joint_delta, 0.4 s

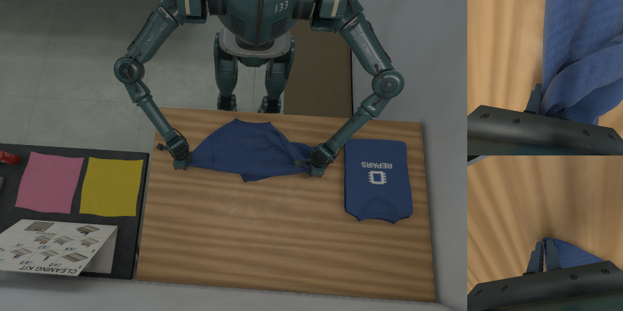R joints 65 42 -100 76 -110 54 -47, 513 -272 805, 15 0 -99, -99 0 -15, 8. L joints 75 41 -117 78 78 -46 -44, 506 277 807, 15 -1 -99, -99 0 -15, 17. Torso joints 494. Base. Camera 731 -31 2018, -22 -2 -98, -7 100 -1

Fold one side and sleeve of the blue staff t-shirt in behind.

R499496500494505504496542 L497493500492504495497534
